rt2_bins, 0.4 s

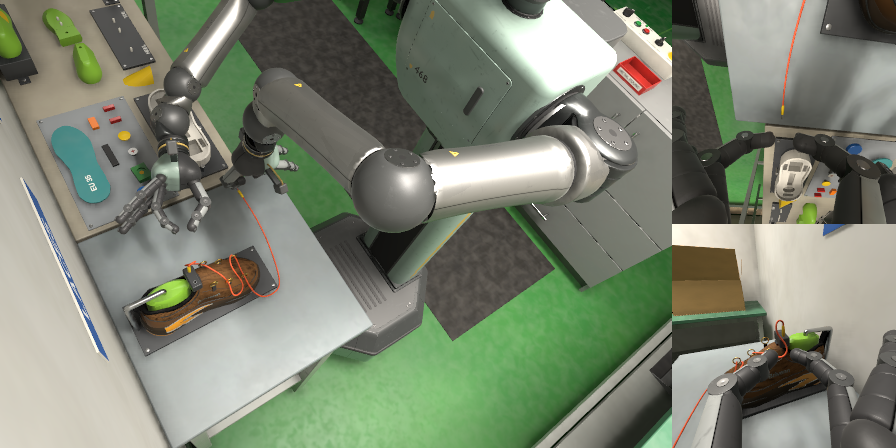R 590 -91 972, 32 94 -6, 95 -32 7, 13, tips 0 -16 145, 23 103 129, 0 15 147, -23 103 129. L 418 -153 927, 1 -16 -99, 100 4 0, 18, tips 0 19 129, 23 -102 129, 0 -17 131, -23 -103 129. Base. Camera 713 323 1779, -41 -30 -86, -82 54 20

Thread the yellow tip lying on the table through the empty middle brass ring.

0 128 128 128 128 128 128 228 128 128 128 128 128 128 128 128 128 128 128 128 127 116 96 126 127 129 219 128 128 128 128 128 128 128 128 128 128 128 128 128 128 128
